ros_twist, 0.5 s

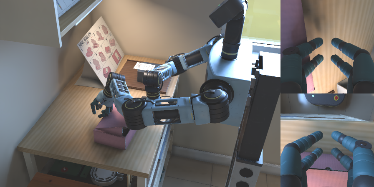R 326 27 103, -9 1 -100, -8 100 2, 14, tips 19 -15 131, 19 15 131, -19 16 132, -19 -17 132. L 602 27 85, 43 -2 -90, 90 -5 43, 14, tips 18 15 131, 19 -15 131, -19 -15 131, -19 15 131. Base. Camera 70 1157 1062, 23 -79 -58, -96 -29 1

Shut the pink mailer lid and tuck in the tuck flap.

right_twist: {linear: {x: 0.006, y: 0.002, z: -0.001}, angular: {x: 0.00, y: 0.00, z: 0.00}}
right_gripper: {position: 0.016}
right_thumb: {thumb_x: 0.000, thumb_y: -0.004, thumb_z: 0.000}
right_index: {index_x: 0.000, index_y: 0.003, index_z: 0.000}
right_middle: {middle_x: 0.000, middle_y: 0.002, middle_z: 0.002}
right_ring: {ring_x: 0.000, ring_y: -0.002, ring_z: 0.000}
left_twist: {linear: {x: -0.001, y: 0.000, z: 0.000}, angular: {x: 0.00, y: 0.00, z: 0.00}}
left_gripper: {position: 0.019}
left_thumb: {thumb_x: 0.000, thumb_y: 0.000, thumb_z: 0.000}
left_index: {index_x: 0.000, index_y: 0.000, index_z: 0.000}
left_middle: {middle_x: 0.000, middle_y: 0.000, middle_z: 0.000}
left_ring: {ring_x: 0.000, ring_y: 0.000, ring_z: 0.000}
cmd_vel: {linear: {x: 0.000, y: 0.000}, angular: {z: 0.000}}
